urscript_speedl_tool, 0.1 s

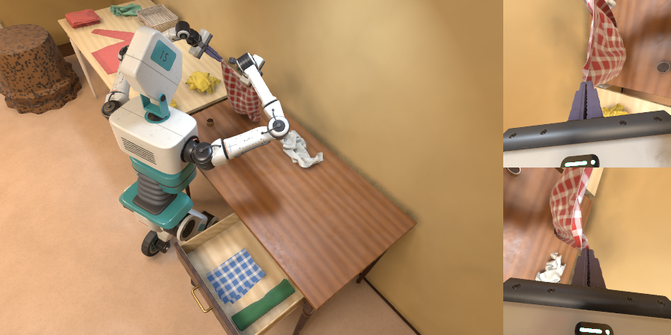R 66 950 1343, 25 75 62, 50 -65 58, 2. L -136 951 1516, 57 75 35, -50 65 -58, 2. Base. Camera 2118, 3 77 64, 100 -3 0

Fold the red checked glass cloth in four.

speedl(in_tool([-0.022, 0.087, -0.097, -0.27, 0.04, -0.06]), a=5) # right
rq_move(255) # right
speedl(in_tool([0.021, -0.068, -0.105, 0.24, -0.05, -0.07]), a=5) # left
rq_move(245) # left
set_base([0.000, 0.000, 0.00])
